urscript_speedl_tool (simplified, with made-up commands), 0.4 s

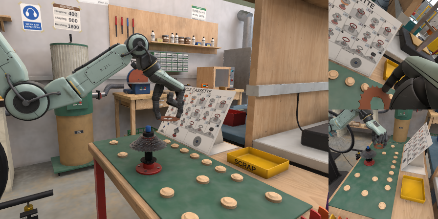R 18 151 750, -1 100 0, 95 1 31, 38, tips 19 16 149, 20 93 150, 8 53 76, -14 51 67. Base. Camera 340, 0 18 98, 100 0 0

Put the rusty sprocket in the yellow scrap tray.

speedl(in_tool([-0.140, 0.186, 0.009, 0.01, 0.00, 0.04]), a=5)
rq_move(204)
set_thumb([0.000, 0.000, 0.000])
set_index([0.000, 0.000, 0.000])
set_middle([0.000, 0.000, 0.000])
set_ring([0.000, 0.000, 0.000])
set_base([0.000, 0.000, 0.000])
